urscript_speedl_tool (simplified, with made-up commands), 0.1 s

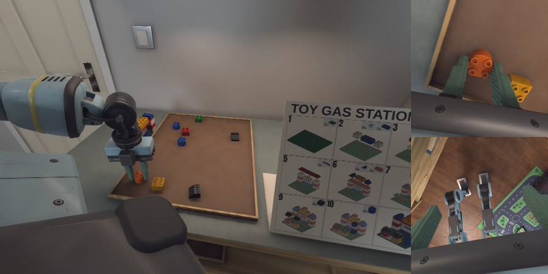R 249 246 -69, 0 100 0, 60 0 -80, 110. L -196 396 379, -1 100 0, 100 1 5, 30. Base. Head 53 34. Camera 424, 0 57 82, 100 0 0

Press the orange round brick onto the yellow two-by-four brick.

right: speedl(in_tool([0.000, 0.000, 0.000, 0.00, 0.00, 0.00]), a=5)
right: rq_move(0)
left: speedl(in_tool([0.000, 0.000, 0.000, 0.00, 0.00, 0.00]), a=5)
left: rq_move(255)
set_base([0.000, 0.000, 0.00])
set_head([0.00, 0.00])
